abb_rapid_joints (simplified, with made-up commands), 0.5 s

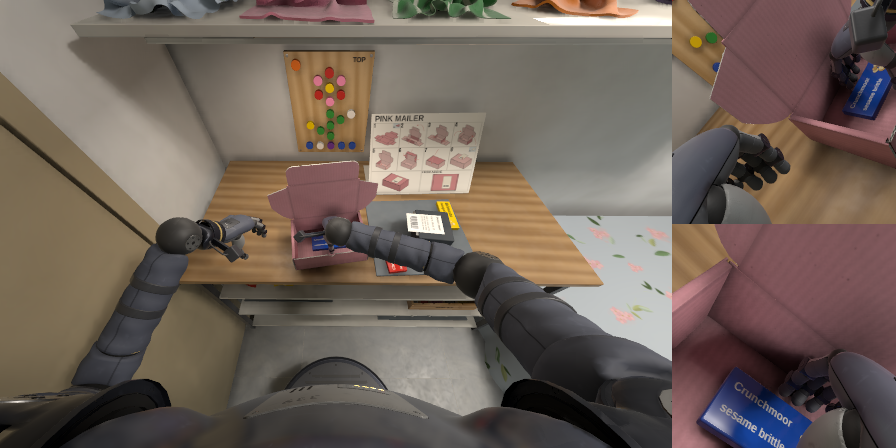R joints 48 14 -78 84 16 -68 66, 549 21 799, 0 0 -100, 99 15 0, 66, tips 15 6 125, 21 87 125, 4 87 125, -13 88 122, -28 88 109. L joints 2 34 -6 123 39 -75 1, 465 234 908, 6 -3 -100, -91 42 -7, 62, tips 15 -8 124, 21 -86 125, 4 -85 125, -13 -86 122, -27 -88 110. Torso joints 745. Base. Head 0 53. Camera 125 0 1449, 61 0 -80, 0 -100 0
T_ROB_R: MoveAbsJ [48.0,14.2,-78.4,84.1,16.0,-68.1,66.4], v10, fine, tool0;
T_ROB_R: g_MoveTo 66.2;
T_ROB_R: Set_thumb [15.2,6.1,124.5];
T_ROB_R: Set_index [20.9,87.4,125.4];
T_ROB_R: Set_middle [3.8,87.0,125.2];
T_ROB_R: Set_ring [-12.6,87.9,122.0];
T_ROB_R: Set_little [-28.2,88.3,109.3];
T_ROB_L: MoveAbsJ [2.5,34.3,-6.4,123.4,38.6,-75.1,0.7], v10, fine, tool0;
T_ROB_L: g_MoveTo 62.4;
T_ROB_L: Set_thumb [14.7,-8.0,124.4];
T_ROB_L: Set_index [21.1,-85.6,125.4];
T_ROB_L: Set_middle [3.9,-85.3,125.1];
T_ROB_L: Set_ring [-12.5,-85.6,121.6];
T_ROB_L: Set_little [-27.5,-87.7,109.6];
Set_torso [745.4];
Set_base [0.0,0.0,0.0];
Set_head [0.0,52.7];

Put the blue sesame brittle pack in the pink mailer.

T_ROB_R: MoveAbsJ [48.7,14.7,-77.7,86.5,16.8,-70.3,66.1], v30, fine, tool0;
T_ROB_R: g_MoveTo 73.0;
T_ROB_R: Set_thumb [15.2,2.2,124.4];
T_ROB_R: Set_index [20.8,90.7,125.3];
T_ROB_R: Set_middle [3.8,90.5,125.1];
T_ROB_R: Set_ring [-12.5,91.8,121.8];
T_ROB_R: Set_little [-27.8,93.2,108.3];
T_ROB_L: g_MoveTo 62.7;
T_ROB_L: Set_thumb [14.8,-8.1,124.4];
T_ROB_L: Set_index [21.2,-85.4,125.4];
T_ROB_L: Set_middle [3.8,-85.1,125.1];
T_ROB_L: Set_ring [-12.5,-85.8,121.6];
T_ROB_L: Set_little [-27.6,-87.6,109.7];
Set_base [-0.2,0.0,0.0];
